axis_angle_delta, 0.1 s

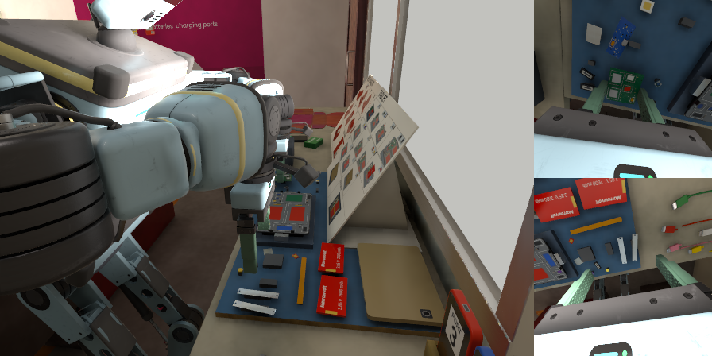R 389 -186 133, -1 0 -100, -1 -100 0, 110. L 367 316 41, 0 1 -100, 4 -100 -1, 53. Base. Camera 491 -656 460, -16 90 -40, 99 15 -4

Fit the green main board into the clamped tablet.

right position: 0.0 0.0 0.0
left position: 0.7 -2.3 1.8; rotation: 0.00 0.00 -1.00 0.5; gripper: 5.0
base: 0.0 0.0 0.0
